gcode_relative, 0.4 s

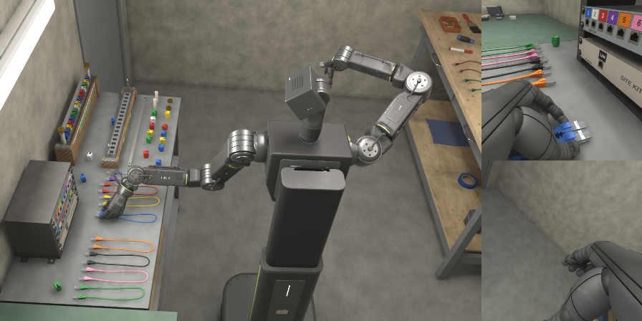R 545 -159 353, 0 0 -100, 100 0 0, 81, tips 13 -10 103, 18 89 104, 3 90 105, -11 90 102, -24 88 86. L 68 722 13, 2 64 -77, 100 -3 0, 12, tips 13 -21 104, 14 -55 105, 5 -37 60, -8 -34 53, -18 -33 48. Base. Camera -1159 343 1588, 70 -7 -71, -2 -100 8

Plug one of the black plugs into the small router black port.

T2 G91 G1 X0.0 Y0.0 Z0.0 A0.0 B0.0 C0.0 S0.0
T2 M100 (thumb) 0.8 -1.1 -0.3
T2 M100 (middle) 0.1 -0.2 -4.5
T2 M100 (ring) 0.1 0.1 -2.5
T2 M100 (little) -0.5 0.0 -1.8
